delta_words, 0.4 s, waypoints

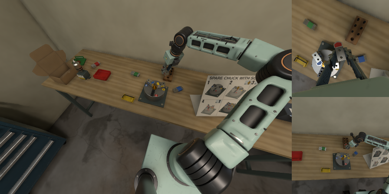R 147 496 559, -10 96 27, 92 -1 39, 30. Base. Camera 1517, 0 84 55, 100 0 0

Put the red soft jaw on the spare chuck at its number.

R up 1 tipaway 0 close 29 B496477500
